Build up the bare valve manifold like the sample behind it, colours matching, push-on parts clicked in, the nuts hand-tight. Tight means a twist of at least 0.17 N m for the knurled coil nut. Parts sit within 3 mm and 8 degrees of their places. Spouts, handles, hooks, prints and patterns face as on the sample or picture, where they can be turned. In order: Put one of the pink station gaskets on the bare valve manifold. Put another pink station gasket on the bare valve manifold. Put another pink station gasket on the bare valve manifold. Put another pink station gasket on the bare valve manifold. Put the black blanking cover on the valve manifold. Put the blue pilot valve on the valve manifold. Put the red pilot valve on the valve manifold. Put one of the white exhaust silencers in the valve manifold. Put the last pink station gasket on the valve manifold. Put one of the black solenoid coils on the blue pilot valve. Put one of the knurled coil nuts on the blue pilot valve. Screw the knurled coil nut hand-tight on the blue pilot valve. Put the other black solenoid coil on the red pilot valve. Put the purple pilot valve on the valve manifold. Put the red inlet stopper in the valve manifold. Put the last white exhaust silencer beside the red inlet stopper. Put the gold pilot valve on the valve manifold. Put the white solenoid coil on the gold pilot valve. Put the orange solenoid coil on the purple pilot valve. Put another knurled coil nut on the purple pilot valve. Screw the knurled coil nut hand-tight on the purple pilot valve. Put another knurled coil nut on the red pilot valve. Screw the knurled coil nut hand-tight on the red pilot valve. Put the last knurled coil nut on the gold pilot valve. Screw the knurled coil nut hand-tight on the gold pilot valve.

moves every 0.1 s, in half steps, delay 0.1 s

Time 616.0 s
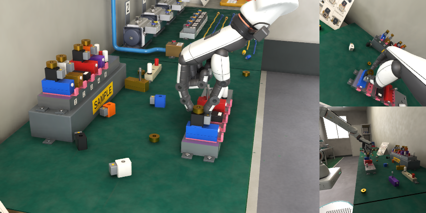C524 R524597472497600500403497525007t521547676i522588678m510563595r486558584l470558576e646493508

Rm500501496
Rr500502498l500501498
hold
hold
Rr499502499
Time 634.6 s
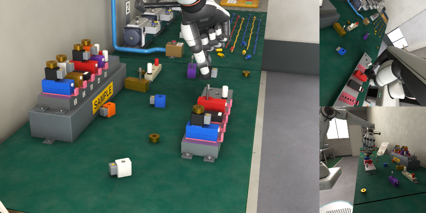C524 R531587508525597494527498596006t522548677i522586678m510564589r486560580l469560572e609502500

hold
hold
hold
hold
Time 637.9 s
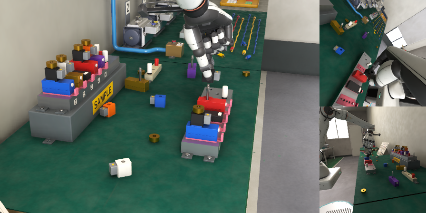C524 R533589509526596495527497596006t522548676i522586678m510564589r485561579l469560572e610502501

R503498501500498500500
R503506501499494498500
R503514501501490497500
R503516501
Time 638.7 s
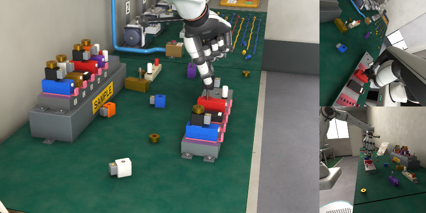C524 R533594509528596497522497597006t522548676i522586678m510564589r485561579l469560572e609502500

R502526503
R504522502
R503516501
R503512501
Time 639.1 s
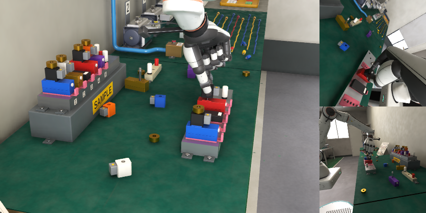C524 R533600509528596497522497597006t522548676i522586678m510564589r485561579l469560572e607503500

R501508502
R501504502
R503500501
hold
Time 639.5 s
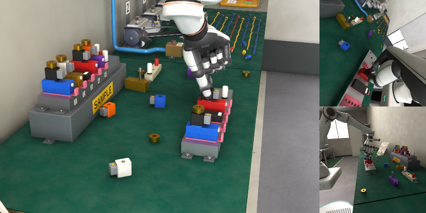C524 R533602509528596497522497597006t522548676i522586678m510564589r485561579l469560572e607504500

hold
R503500501t501514496i502486496
R503502501t501505499i501495499
Rt500499500i500501500
Rt500499500i500501500
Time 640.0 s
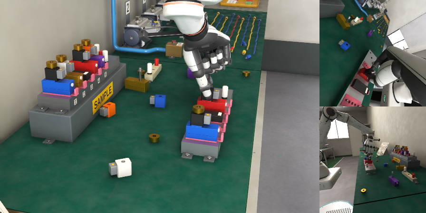C524 R533602509528596497522497597007t522548676i522587678m510564589r485561579l469560572e607504499

R502500503t500498500i499502500
R502496503t501498500i500502500
R503484501t501496500i500504500
R503472501
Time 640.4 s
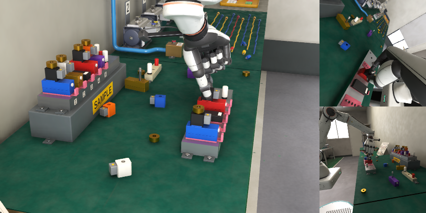C524 R533602510528596497522497597011t522545677i522589678m510564589r485561579l469560572e607504500

R501466502t500497500m500498504r500499502l501498503
R501470502t499499500m500499505r500499505l500498505
R503482501t499499500m499498511r501496507l500497508
Rm499500507r501498509l500499505
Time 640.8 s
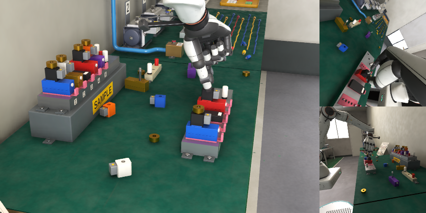C524 R533596509527596497522497597015t522542677i522593679m510563592r485560582l469558575e609503500

Rr500500506l501500504
Rm500500503r500501505l501500502
Rm500499505r500499502l501500502
Rt499494501i500508501m500499510
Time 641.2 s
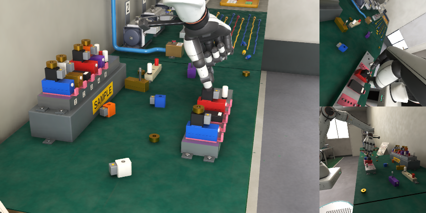C524 R533596509528596497522497597015t522541677i522593679m509562600r486558591l469557581e609503500

Rt499477504i500526503m499504532l501499501
Rt500462502i504537502m497532561r500500501l500499501
Rt501452498i509542498m498575565r500500502l500499502
Rt501464495i510529496m500572542
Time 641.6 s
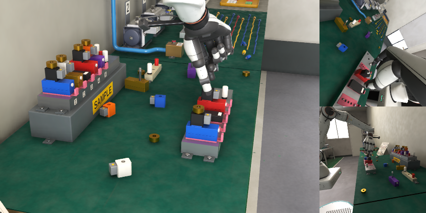C524 R533596509528596497522497597066t521513680i524624682m506575652r486557592l469556582e609503500

Ri508518496m503550512l501500502
Rm503525500
hold
hold
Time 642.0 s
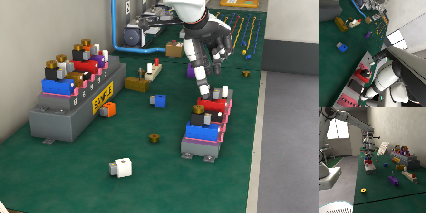C524 R533596509528596497522497597136t522485675i534649677m509645678r486557594l470556584e609503500

Rm500502500
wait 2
R501484509t500509501i500496501m500495500
R501468521499498503500t500515501i500490501m500489500
R502466548500498504500t500516501i500488501m500487500
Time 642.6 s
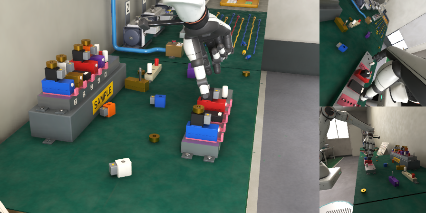C524 R533595510528596497522496597136t522486676i534648677m509648678r486557594l470556585e609502500

R501474577500498504500t499513500i500489500m500487500
R499486597500498507500t499513500i500489499m500487500
R499496609502496511500t500508500i500489500m500488500
R500504610502496511500t500507500i500489500m500489500
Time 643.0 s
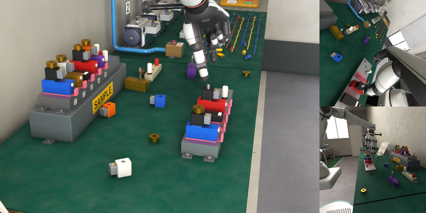C524 R532589525524597497521498598105t521505676i534632678m509631678r486557594l470556585e614500505

R500506610502496511500t500508500i500498500m500498500
R500508613503496512500t501521499i500494500m500494499r499501497l500500497
R500508610504496514500t500501500i500497500m500498500r499500500l500499500
R499508612506496513500t501509500i500491500m500491500r500501499l500500499
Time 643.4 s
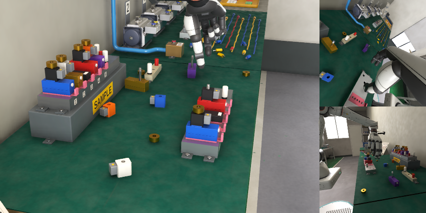C524 R531591549517598498517499598084t521518676i534624678m509623677r486557593l470556584e618498511

R499508609505496511500t499489501i500499500m500500501r500500502l500500502
R499508612503496512500t500493500i500501500
R499508612503496512500
R500508610503496512500
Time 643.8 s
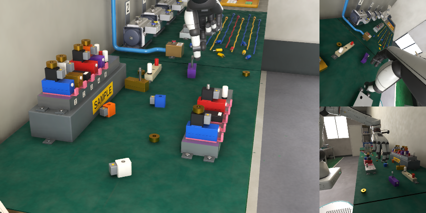C524 R530593573510600499514500599081t521516677i534619678m509619678r486557593l469556585e620498516

R499510609503496512500m500501500
R499514600505498511500
R500522583505498508500
R501526554503498505500
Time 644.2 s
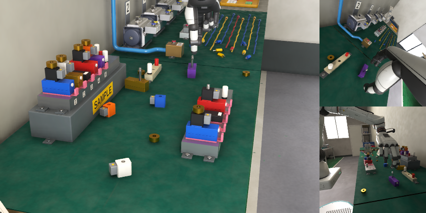C524 R529596596502600499512500599086t521513676i534620678m509620678r486557594l469556585e618499522

R500524526
R499514510
hold
hold
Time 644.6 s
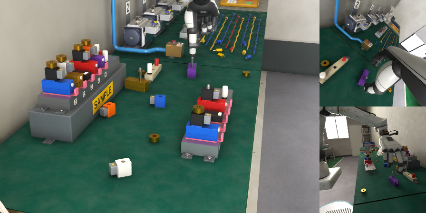C524 R529601604501600500510500599086t521513676i534620678m509620678r486557594l469556585e616501526

R502498499501500502500
R502498499
hold
hold
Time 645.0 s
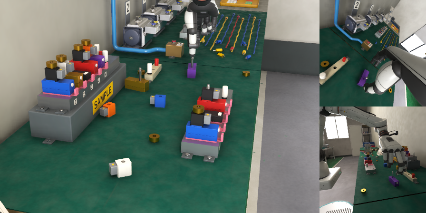C524 R529600604500600501511499599086t521513676i534620678m509620678r486557594l469556585e616500525

hold
hold
R501500497
hold
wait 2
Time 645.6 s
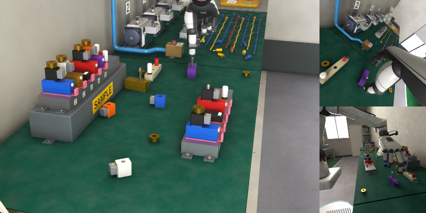C524 R528601604500600501511499599086t521513676i534620678m509620678r486557594l469556585e616500525

R504512500
R504530500
R503546501
R502552499
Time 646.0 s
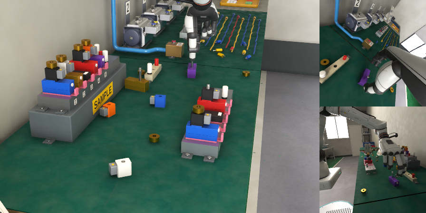C524 R529604604500600501510499599086t521513676i534620678m509620678r486557594l469556585e615501526

R502550499
R502542499501502502500
R502528499
R502518499
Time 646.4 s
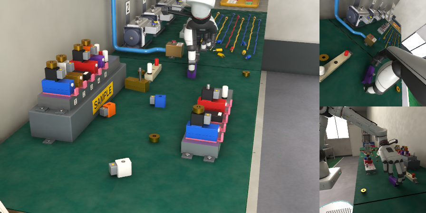C524 R529616604500600501511499599086t521513676i534620678m509620678r486557594l469556585e612503528

R502508499
hold
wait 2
Rt500506500i500495500m500495500
hold
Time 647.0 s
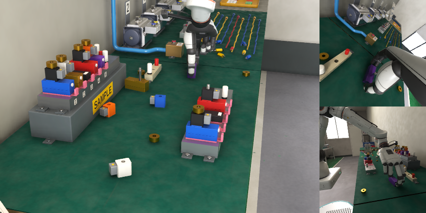C524 R528618604499600501511499599086t521513676i534620678m509620678r486557594l469556585e611504528

Ri500495500m500495500
Rt500504500i500495500m500495500
Rt500499500i500495500m500495500
Ri500495500m500495500
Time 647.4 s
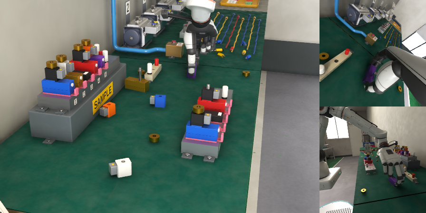C524 R528618604499600501511499599075t522518677i534614678m509614678r486557594l469556585e611504528

Rt500506500i500497500l501500499
Rt501522498i499492499m500492498r500501497l501500497
Rt502537494i499485498m499486496r500500496l501501496
Rt503540492i498482497m499483495r500500496
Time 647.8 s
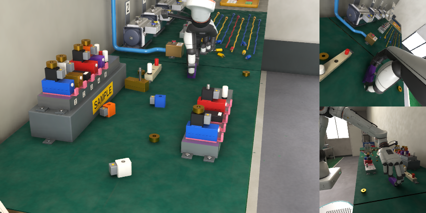C524 R528618604499600501511499599071t521519677i534611678m509611678r486557593l470556584e611504528

Rt503541491i498479497m499480495r500500496l501501496
Rr500500496
Ri499479496r500501496l501501497
Rr500501496l500501497
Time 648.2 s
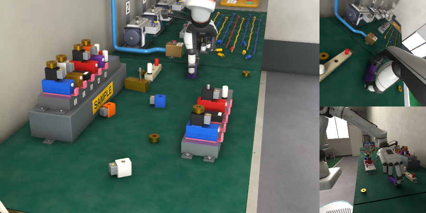C524 R529618604499600501511499599069t521521677i533611678m509611678r486557588l470557579e611504528

hold
R503490498r500501496l500501497
R502478496
R504464483500508500500r499501497l500501497
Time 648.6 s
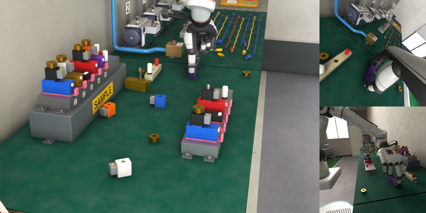C524 R529617604500600501511499599069t521521677i534610678m509611678r486558584l470558576e611503528

R506450464500518500500r499501497
R509446438502530499500
R509450416499544498500r500502498
R512462405499552498500
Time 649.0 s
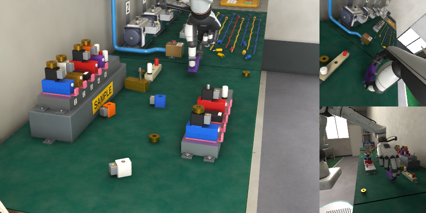C524 R530608596499600502524499597069t521521677i534610678m509611678r486559580l469559573e614501524

R512472405499556498500
R513478407499556498500
R512482410496556498500
R512482413494556499500
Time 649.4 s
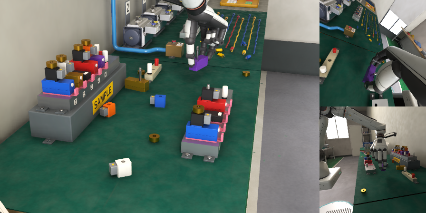C524 R532602576499600503561498580069t521521677i534610678m509611678r486560579l469559573e610502519

R512480413496558498500
R512480413496558498500
R512480413497558499500
R513480412497556499500
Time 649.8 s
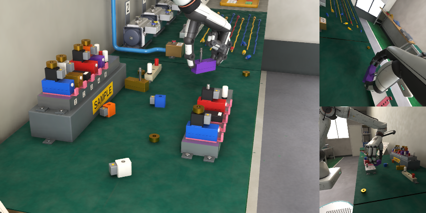C524 R535598557499600502588499547069t521521677i534610678m509611678r486560579l469559573e605504517

R514480409497558499500
R513482407496558500500
R514488402496558500500
R514506409497548499500
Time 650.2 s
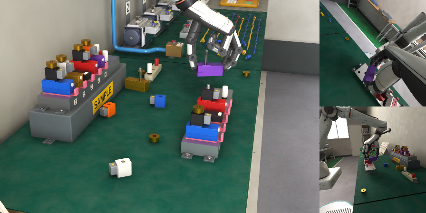C524 R537594538499600503600500506069t521521677i534610678m509611678r486560579l469559573e604505515

R513532426497536499500
R508546453496524500500
R505540478496512500500
R503526493
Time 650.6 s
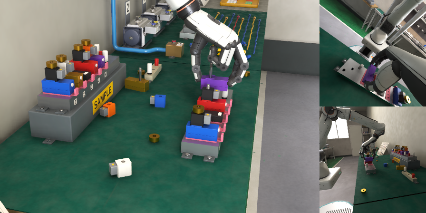C524 R539600522500600503598500478069t521521677i534610678m509611678r486560579l469559573e604505513

R503510501
hold
hold
hold
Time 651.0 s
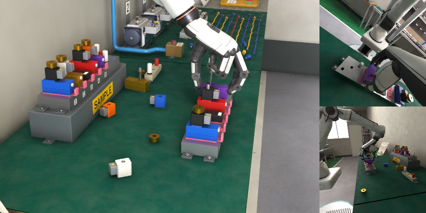C524 R539604522500600501597500477069t521521677i534610678m509611678r486560579l469559573e603506514

R503506501498502501500
R503514501497502502500
R504514502
R503508501
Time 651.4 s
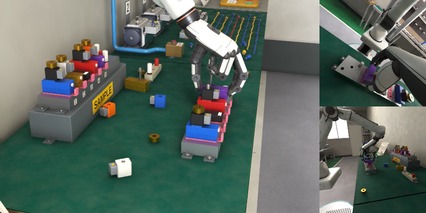C524 R539606522500600500597500476069t521521677i534610678m509611678r486560579l469559573e602506514

R503508501
R503512501
R503516501
R503520501
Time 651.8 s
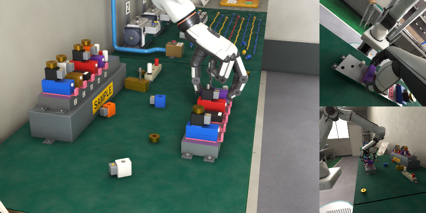C524 R539608522499600500597501476069t521521677i534610678m509611678r486560579l469559573e602506514

R503522501
R503526501
hold
hold
